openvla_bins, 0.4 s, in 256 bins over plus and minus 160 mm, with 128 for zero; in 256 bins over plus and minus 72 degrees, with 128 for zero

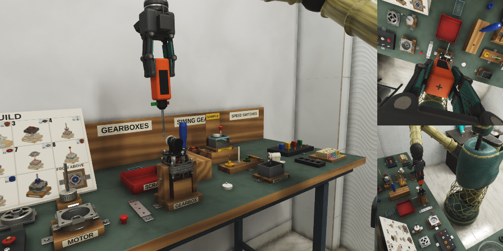R -79 -148 642, 3 99 14, 84 -10 54, 42. Base. Camera 315, -3 -99 -14

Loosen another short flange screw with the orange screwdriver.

159 111 146 128 128 128 73 128 128 128
